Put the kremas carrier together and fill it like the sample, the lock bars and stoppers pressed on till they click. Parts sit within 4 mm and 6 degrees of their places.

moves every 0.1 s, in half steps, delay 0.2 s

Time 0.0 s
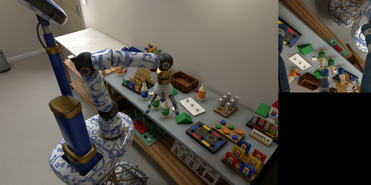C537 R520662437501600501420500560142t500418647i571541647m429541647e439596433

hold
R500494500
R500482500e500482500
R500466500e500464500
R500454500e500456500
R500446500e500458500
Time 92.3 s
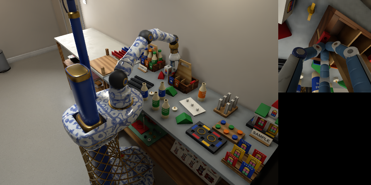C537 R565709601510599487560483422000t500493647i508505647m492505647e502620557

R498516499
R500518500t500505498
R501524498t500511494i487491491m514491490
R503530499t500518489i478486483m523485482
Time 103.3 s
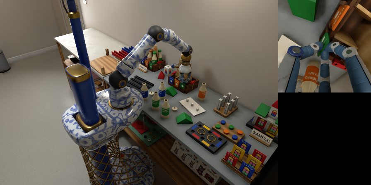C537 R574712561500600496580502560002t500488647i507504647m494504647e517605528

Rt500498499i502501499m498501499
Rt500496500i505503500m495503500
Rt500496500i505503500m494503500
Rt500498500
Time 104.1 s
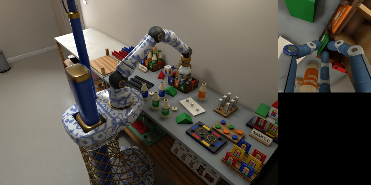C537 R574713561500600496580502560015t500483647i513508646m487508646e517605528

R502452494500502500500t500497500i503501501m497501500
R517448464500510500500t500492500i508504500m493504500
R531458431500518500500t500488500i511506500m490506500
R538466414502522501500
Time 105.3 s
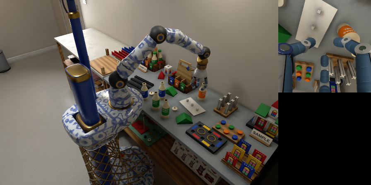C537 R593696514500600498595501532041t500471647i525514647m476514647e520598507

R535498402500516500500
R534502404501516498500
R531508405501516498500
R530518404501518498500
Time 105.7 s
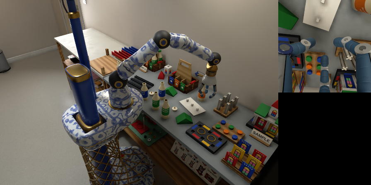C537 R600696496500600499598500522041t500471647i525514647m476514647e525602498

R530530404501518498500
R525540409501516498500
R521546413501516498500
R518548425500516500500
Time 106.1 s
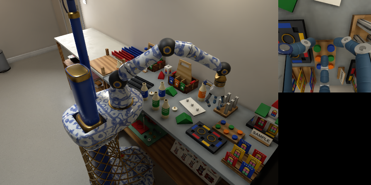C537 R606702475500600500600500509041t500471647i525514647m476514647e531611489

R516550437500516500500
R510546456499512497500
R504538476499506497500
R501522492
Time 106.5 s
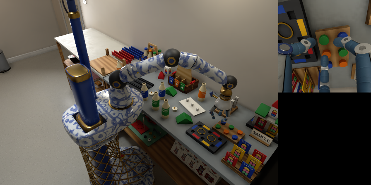C537 R609714460501600501600499497041t500471647i525514647m476514647e536621482

R501508498
R500500500
hold
hold
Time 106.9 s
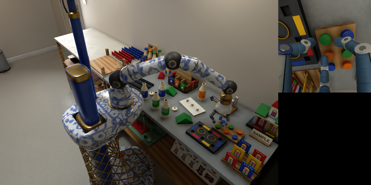C537 R609716459501600500600499497041t500471647i525514647m476514647e537622481

hold
R502522501
R504546502t500503500i497498500m503498500
R502550501t500505500i495497500m505497500
R500538500t500505500i495497500m505497500
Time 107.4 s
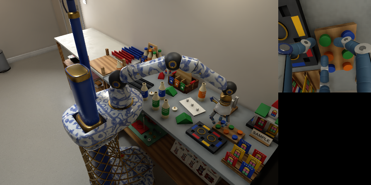C537 R609721460501600500600499497040t500472647i524514647m476514647e538625481

R500520500t500505500i495497500m505497500
Rt500505500i495497500m505497500
R500502500t500505500i495497500m505497500
Rt500501499i498499499m502499499
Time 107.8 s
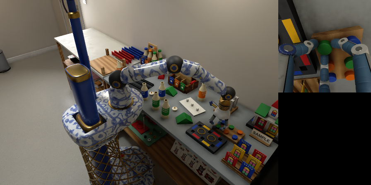C537 R610725460501600500600499497027t500478647i519510647m482510647e539628481

Rt500506497i491496495m509495495
Rt500511494i485492491m515492491
Rt500515494i482490490m519490490
Rt500514494
R500496500m517490491
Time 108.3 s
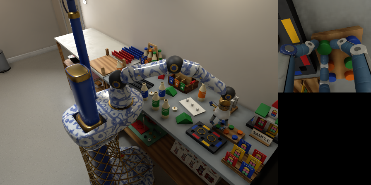C537 R610726460501600500600499497023t500480646i517509646m483509646e539628481

R499474502
R495448502m517490490
R475428507500502500500
R456418516500504500500
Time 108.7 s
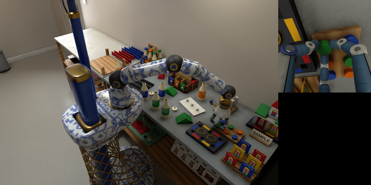C537 R609720460501600500600499497023t500480646i517509646m483509646e537624481

R441418523500504500500
R431424525502504501500
R423432528501504503500
R420440531501504503500
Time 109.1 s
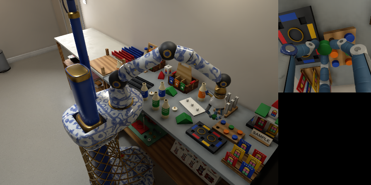C537 R597703464502600500600498494023t500480646i517509646m483509646e526605485

R414452535501504503500
R408462539501504503500
R407472541499504502500
R406478543499504502500
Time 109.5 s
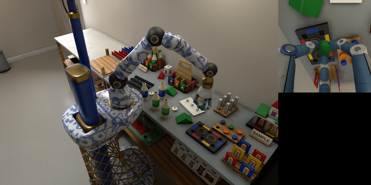C537 R579692472502600501600498491023t500480646i517509646m483509646e510589490

R403484544501504503500
R402488543501504503500
R402492543501504503500
R403494544501504503500
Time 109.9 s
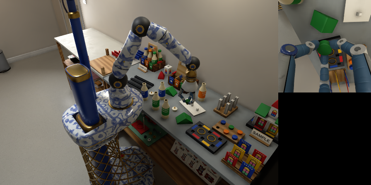C537 R558689482502600500599498488023t500480646i517509646m483509646e492579494

R412494539
R422496535501502503500
R438502528501504503500
R457506521
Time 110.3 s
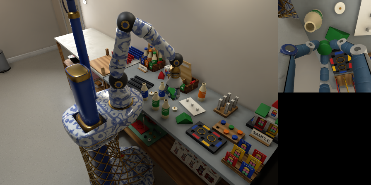C537 R539688490502600501599498486023t500480646i517509646m483509646e475574494

R476506511
hold
hold
hold
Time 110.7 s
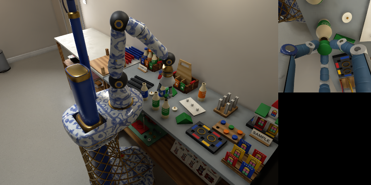C537 R533689493501600501599499485023t500480646i517509646m483509646e471573494

R500500500t500523487i472484481m528483480
R500504500t500534477i460477464m540476463
R498508499t500537473i457476458m542475457
R498508499m543475457
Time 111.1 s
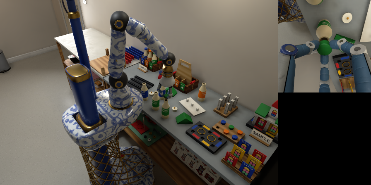C537 R533689493501600501599499485022t500481646i516509646m483509646e471573494

R500508500
R500508500t500535475
R500508500
R500510500
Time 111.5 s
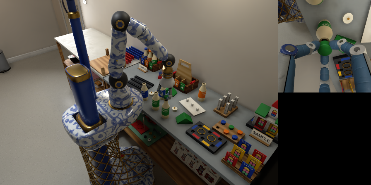C537 R533691493501600501599499485021t500482645i516510646m483509646e473573494

hold
R500502500
hold
R500500500
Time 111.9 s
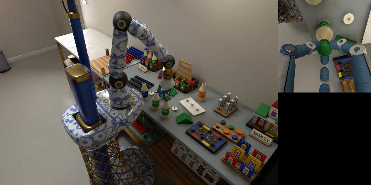C537 R533693493501600501599499485021t500482645i516510646m483509646e474574494

hold
R500504500
R500512500
R500516500
R502518501
R500518500
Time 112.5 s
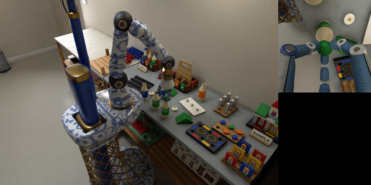C537 R533695493501600501599499485021t500482645i516510646m483509646e476574494

R500522500
R503524499
hold
hold
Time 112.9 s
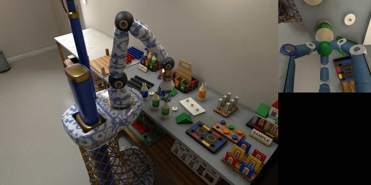C537 R532696493501600501599499485021t500482645i516509645m484509645e477574495

hold
R502498501t500531480i462478467m539478466
R504470502t500528483i465480472m536480472
R507434505500504500500t500526486i468482476m533481475
R510408513500510500500t500524487i469483478m531482477
R518404525500512500500t500523488i471483480m530483479
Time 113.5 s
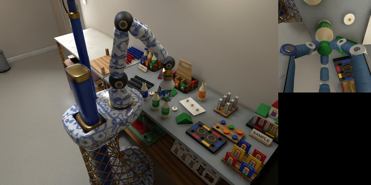C537 R533692493501600501599499485021t500481645i516509645m483509646e471573494

R528408536500514500500t500522488i472484481m529484480
R537418546500514500500t500522489i473485482m528484481
R545426552499514502500t500521489m527485482
R557442556499514502500i474485482
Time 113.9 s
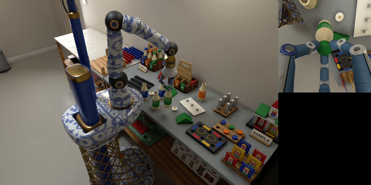C537 R538671499501600501597499475022t500481645i517509646m483509646e465573493

R566458560500516500500
R572476565503514499500i474486483
R575490564503512499500m526485483
R579500566500512500500t500520489
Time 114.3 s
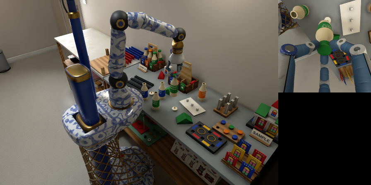C537 R551660512500600500593500464022t500481646i517509646m483509646e476574498

R579504566500512500500
R576508567501514498500
R574508566502512496500
R576508567501512498500e576544532
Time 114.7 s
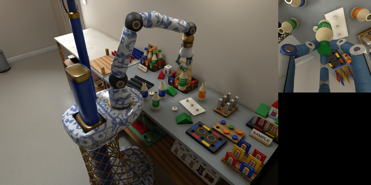C537 R570660528499600500589501454022t500481645i516509646m483509646e494580505

R579508566501512498500e578554535
R580508562501512498500e576564541
R580508562501512498500e577578543
R574510566501512498500
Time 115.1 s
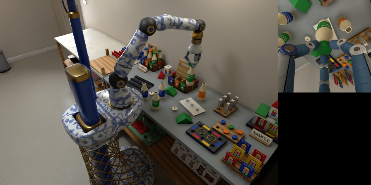C537 R585661541499600501585501447022t500481645i516509646m483509646e511593514

R562514574501512498500
R535522586499512497500
R507526592500512496500
R488524586502510496500
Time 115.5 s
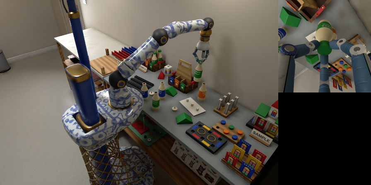C537 R599664556499600500580501439022t500481645i516509646m483509646e527615526

R479524571503508499500
R480524552502506501500
R485522535
R491512516
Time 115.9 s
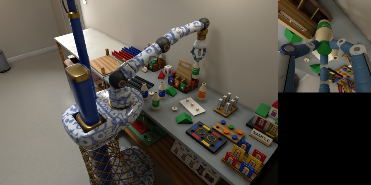C537 R597670573500600501575500434022t500481645i516509646m483509646e527625535

hold
hold
Rt500520490i475486484m526486483
hold
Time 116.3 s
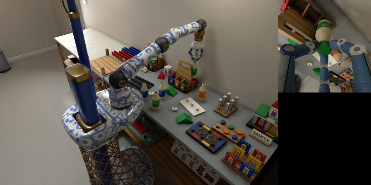C537 R595672577500600501574501433022t500481645i516509646m483509646e526624535

R498498499498502499500
R495500496
R493504495
R495506496
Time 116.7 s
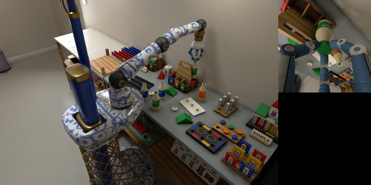C537 R595672577500600500574500433022t500481646i516509646m483509646e525623535

R496506498
R498508499
R499508497
R501508498
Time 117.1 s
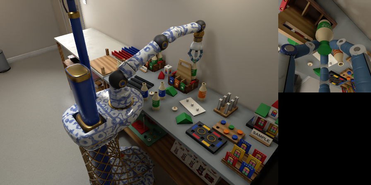C537 R594674576500600500574500433022t500481646i516509646m483509646e524619535

R500508500
R500508500
R500508500
R500508500
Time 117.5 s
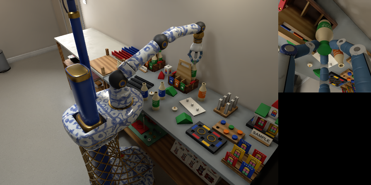C537 R594677576500600500574500433022t500481646i516509646m483509646e524619535

hold
R498500499
hold
hold
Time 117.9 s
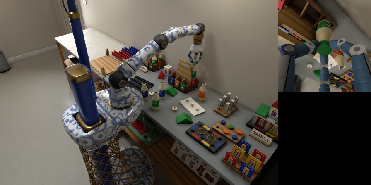C537 R594678576500600500574500433022t500481646i516509646m483509646e524619535

R500502500
R500520500
R501540498
R501546498
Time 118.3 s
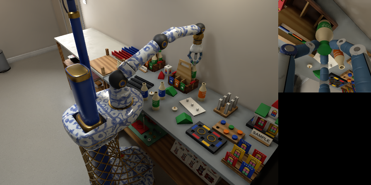C537 R594679576500600500574500433022t500481646i516509646m483509646e524619535

R498544499t500515493i481489489m520488488
R498534499t500505498i493496497m507496497
R500522500t500499500i500501500m500501500
R500512500t500499500i501501500m499501500
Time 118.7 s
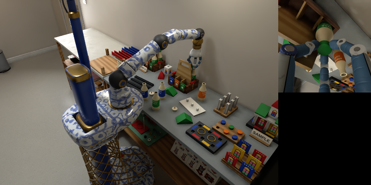C537 R594689576500600500574500433022t500480646i517509646m483509646e524620535

Rt500499500i501501500m499501500
Rt500498500i502501500m499501500
Rt500497500i503501500m498501500
Rt500497499m498501499
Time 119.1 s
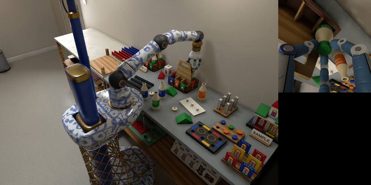C537 R594691576500600500574500433027t500478646i518510646m481510647e524620535

Rt500499500i501501500
R500494500i501501500m498501500
R500474500t500500501i501501500
R501450498t500499500
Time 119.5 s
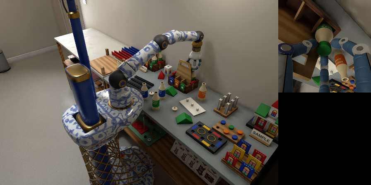C537 R594692576500600500574500433032t500475646i521511646m479511646e524620535

R504430491t500499500i501501500m499501500
R509424478t500497500i503502500m498502500
R515446448m498502500
R519478419
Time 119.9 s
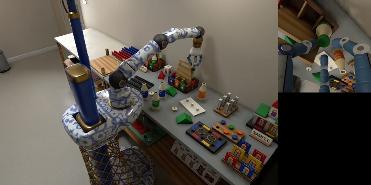C537 R595680575501600500574500433035t500474646i522512646m478512646e524618533

R513504401t500499500
R503520399
R497530403
R494536406
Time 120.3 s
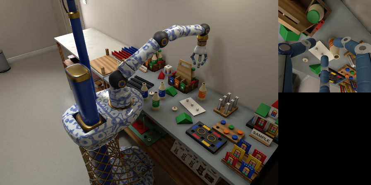C537 R598676557501600500574500433040t500472646i524514646m476514646e522607523

R493542408
R492544410
R491544414500498500500
R490544420
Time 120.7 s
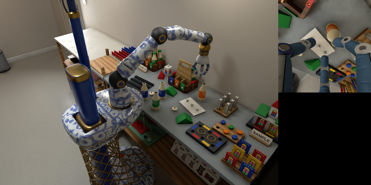C537 R596685536501600500574500433040t500472646i524514646m476514646e520601514

R493540434
R496534448
R497518471
hold
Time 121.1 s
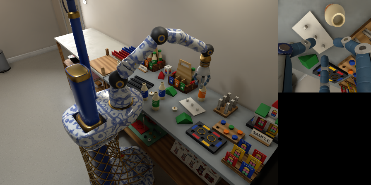C537 R594694520501600501574500433040t500472646i524514646m476514646e521599508

R500500500
hold
R500500500
B500494500
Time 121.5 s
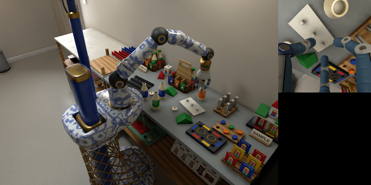C537 R594696518501600500574500433040t500472646i524514646m476514646e521599507

B500485500
B501474500
B501465500
B501458500
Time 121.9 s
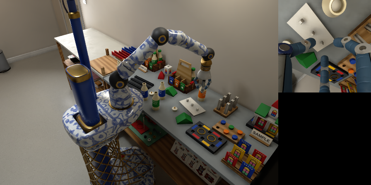C537 R597696515501600500575499433040t500472646i524514646m476514646e524599503

B500452500
B500449500
B501449500
B501450500
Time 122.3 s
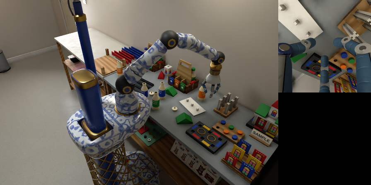C537 R609696500501600500574499433040t500472646i524514646m476514646e537599487

B501455500
B501461500
B501469500
B500478500
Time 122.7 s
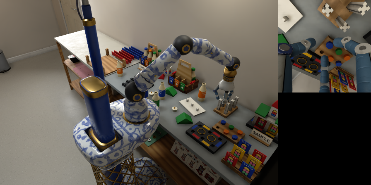C537 R622696483501600500574500433040t500472646i524514646m476514646e550599471

B500489499
hold
hold
hold
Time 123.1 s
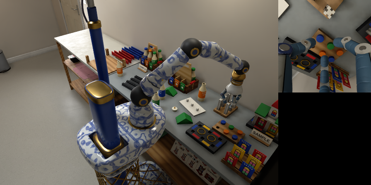C537 R627696477501600500574500433040t500472646i524514646m476514646e554599467

hold
R499510476
R500520448
R501530425
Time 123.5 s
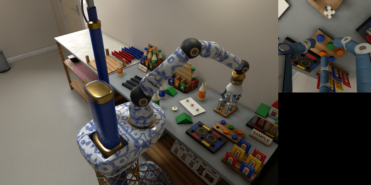C537 R627697475501600500574499433040t500472646i524514646m476514646e554599466

R501536409
R499540404
R501540405
R500542413500498500500
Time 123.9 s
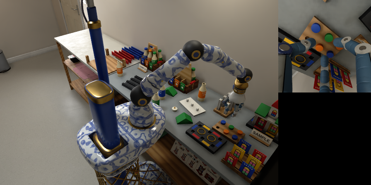C537 R627704457501600500574500433040t500472646i524514646m476514646e557601458

R499540424
R500536444
R499530465
R500518485
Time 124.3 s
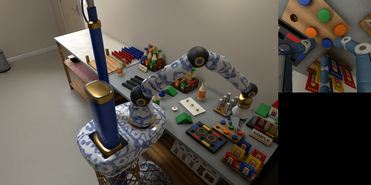C537 R627712441501600500575500434040t500472646i524514646m476514646e560605450

R500506496
hold
hold
R502524501
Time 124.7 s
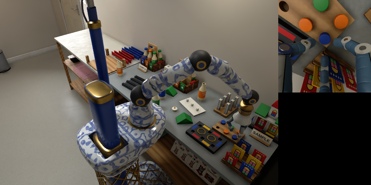C537 R627716438501600500575500434040t500472646i524514646m476514646e561606449

R501546503t500502500i498499500m502499500
R501548503t500504500i496498500m504498500
R500538500t500504500i496498500
R501522498t500504500i496498500m504498500
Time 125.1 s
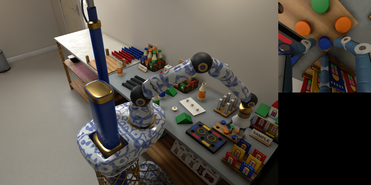C537 R627723439501600500575500434036t500474646i523513647m477512646e564610449

Rt500504500i496498500m504498500
Rt500504500i496498500m504498500
Rt500504500i496498500m504498500
Rt500499500i498499500m499500500
